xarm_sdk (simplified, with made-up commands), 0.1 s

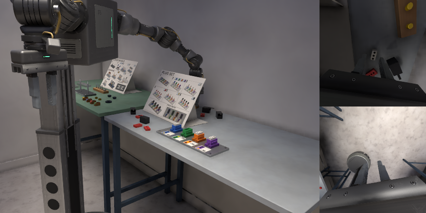R 201 -595 342, 0 1 -100, -44 -90 0, 28. L 509 586 54, -1 0 -100, 83 56 -1, 37. Base. Camera 570 -1163 503, -16 95 -26, 99 17 2
right.set_servo_cartesian([201.4, -595.5, 341.8, -179.8, 0.3, -25.9])
right.set_gripper_position(220)
left.set_servo_cartesian([509.5, 585.8, 54.1, -179.5, -0.2, 124.2])
left.set_gripper_position(286)
base.move(0.0, 0.0, 0.0)

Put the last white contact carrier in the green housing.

right.set_servo_cartesian([201.4, -595.7, 341.7, -179.8, 0.4, -25.9])
left.set_servo_cartesian([512.1, 585.9, 44.5, -180.2, -0.1, 124.2])
base.move(0.1, 0.0, 0.0)
